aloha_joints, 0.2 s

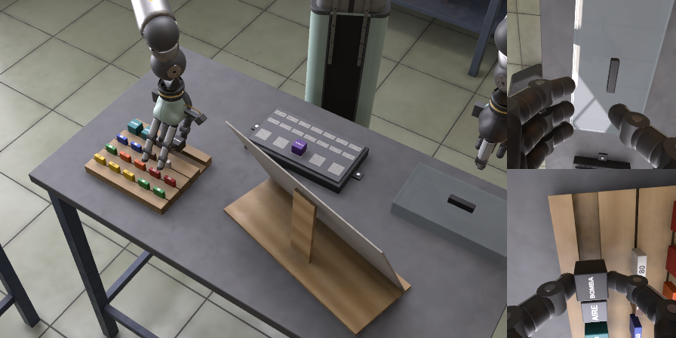R joints 86 62 -114 95 -61 -5 150, 493 -408 930, 4 0 -100, 88 -46 4, 21, tips 0 -21 144, 23 93 137, 0 19 146, -23 93 137. L joints 105 33 -123 82 -71 17 -70, 587 277 1056, -6 3 -100, 89 -45 -7, 29, tips 0 24 145, 23 -23 147, 0 -23 147, -23 -23 147. Torso joints 881. Base. Camera 1553 -99 2075, -65 -8 -76, -11 99 -1
[1.839, 0.584, -2.148, 1.437, -1.242, 0.298, -1.215, 0.23, 0.000, 0.024, 0.145, 0.023, -0.023, 0.147, 0.000, -0.023, 0.147, -0.023, -0.023, 0.147, 1.508, 1.080, -1.989, 1.659, -1.066, -0.095, 2.619, 0.17, 0.000, -0.021, 0.144, 0.023, 0.093, 0.137, 0.000, 0.019, 0.146, -0.023, 0.093, 0.137, 0.881, 0.000, 0.000, 0.000]

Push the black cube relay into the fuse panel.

[1.842, 0.585, -2.148, 1.438, -1.244, 0.299, -1.215, 0.24, 0.000, 0.025, 0.145, 0.023, -0.023, 0.147, 0.000, -0.023, 0.147, -0.023, -0.023, 0.147, 1.585, 1.098, -2.023, 1.714, -1.101, -0.078, 2.611, 0.05, 0.000, -0.002, 0.137, 0.023, 0.086, 0.141, 0.000, -0.009, 0.133, -0.023, 0.086, 0.141, 0.880, 0.000, 0.000, 0.000]
